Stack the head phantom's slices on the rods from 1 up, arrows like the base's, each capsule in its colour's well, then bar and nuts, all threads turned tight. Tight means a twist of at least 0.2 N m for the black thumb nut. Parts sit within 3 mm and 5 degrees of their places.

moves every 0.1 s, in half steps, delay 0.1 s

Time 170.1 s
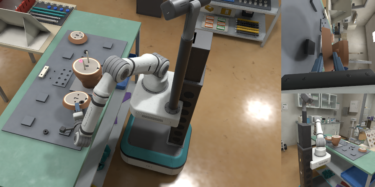C553 R423797457473519594494402519025e479718452

R499476492505504502500
R483454513507502502500
R469432533507502502500
R463418544507502502500
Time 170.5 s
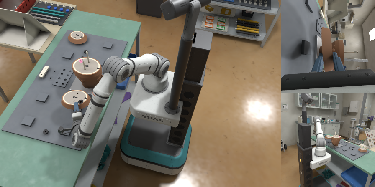C553 R421791456475516595496401515025e479718451

R461414551505504502500
R463416554505504502500
R465416560507502502500
R470418562507502502500
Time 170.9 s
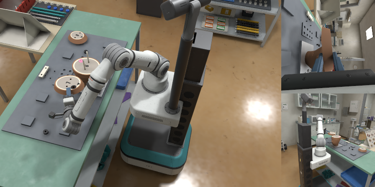C553 R413773468477513596497401513025e478709461

R475418565507502502500
R479420565507502502500
R488426564507504502500
R498434563507504502500
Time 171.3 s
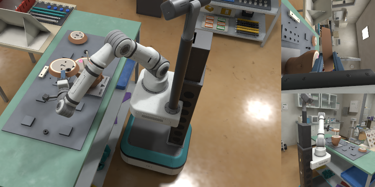C553 R408756482479509597498400509025e480700473

R511448558507504502500
R523460551507502502500
R534474545507502502500
R544484537507504502500
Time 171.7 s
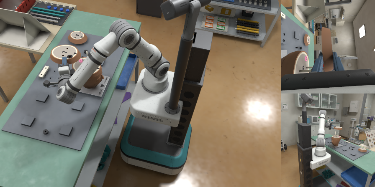C553 R411746494481505598499400505025e485693482

R558498530507504502500
R569510524507504502500
R570518517
R564524511504502500500
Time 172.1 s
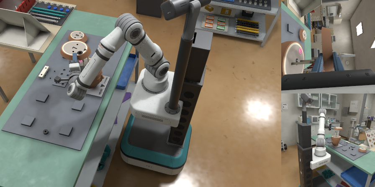C553 R424747500483502599500400502025e491689486

R544526503504502500500
R523522500
R508512499
hold
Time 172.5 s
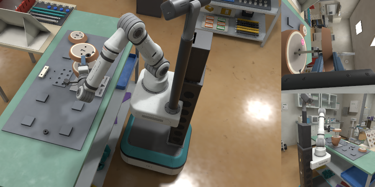C553 R432752501484500599500400500025e493688486

R500498500
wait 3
R500500500503500501500
R501506502
R501510502503502501500
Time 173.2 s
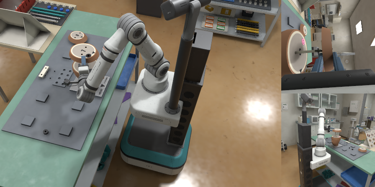C553 R432752501484500599500400500025e493688485

R500510500
R500508500
R503508501503500501500
R503510501
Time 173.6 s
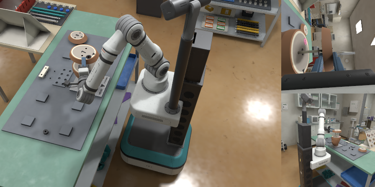C553 R432755501485500599500400500025e492689484

R500510500
R500510500
R500508500
R502508499
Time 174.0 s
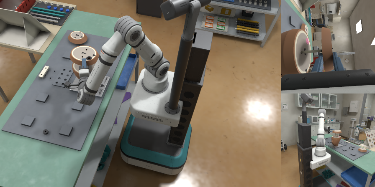C553 R432757501485500599501400500025e490690483

R502508499
R500510500
R500508500
R500504500
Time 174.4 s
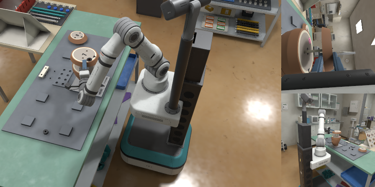C553 R432760501485500599501400500025e489691482

hold
hold
R500500500
R501510502
R503522501
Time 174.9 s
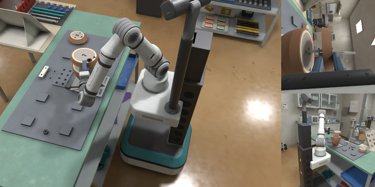C553 R432761501485500599501400500025e488692482

R500532500500500500500
R500534500
R500530500497500499500
R502524499497500499500
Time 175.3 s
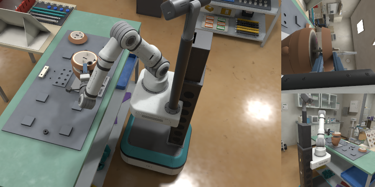C553 R432767501485501599501400501025e485694479

R502512499
hold
R500498500
hold
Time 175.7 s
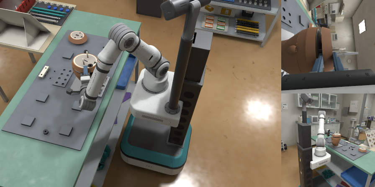C553 R432771501485503599500400503025e484695478

R500500500500500500510
R500498500500500500505
hold
hold
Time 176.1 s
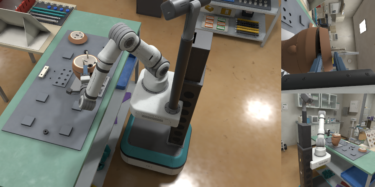C553 R432771501485504599500400504034e484695478

R502498499
R503496490
R505496479
R507496467
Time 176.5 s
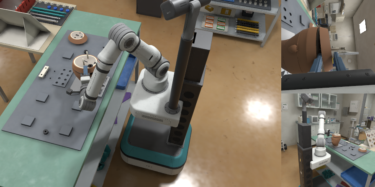C553 R432771500485504599499400503031e484695478

R507494461
R506482459
R503468463498500501496
R490462485492500501500
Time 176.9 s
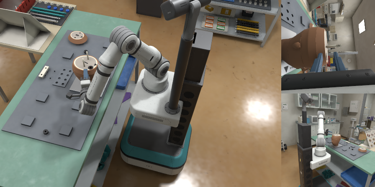C553 R433768492485503599500400503030e486696475

R475460507484502502500
R458458535475502503500
R447460558467504504500
R447468575463504505500
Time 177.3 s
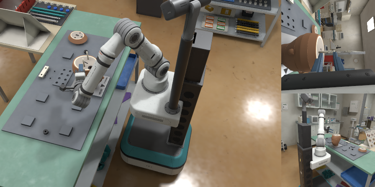C553 R427760495486517598502402517026e490691481

R451478580462502506500
R457492584462502506500
R463502590462504506500
R466512594462504506500
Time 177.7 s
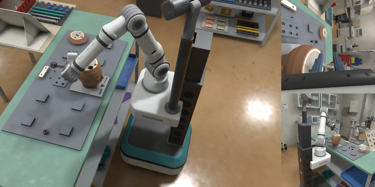C553 R417756513488543589507411544026e495685496

R472520591460502506500
R478530589460502506500
R482538590462504506500
R485548587462504508500
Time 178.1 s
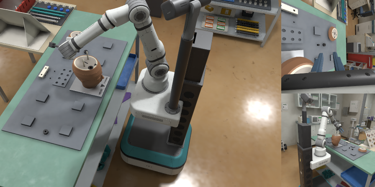C553 R411761533487567574512427568026e499681507

R489554581462504508500
R494560575462504508500
R497566572462504508500
R500572564460504508500
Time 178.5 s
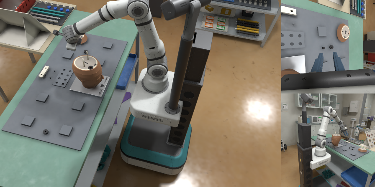C553 R409773551485584553518450585026e500681515

R503576559461504510500
R506582551463504509500
R507586542463504509500
R510586533465504509500
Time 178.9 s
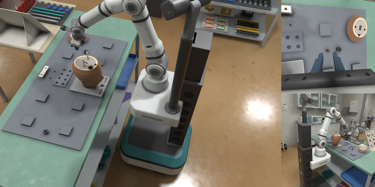C553 R410790563480594528523477595026e496683524

R511582524469502507500
R509562514477502506500
R507538506484502504500
R505516502
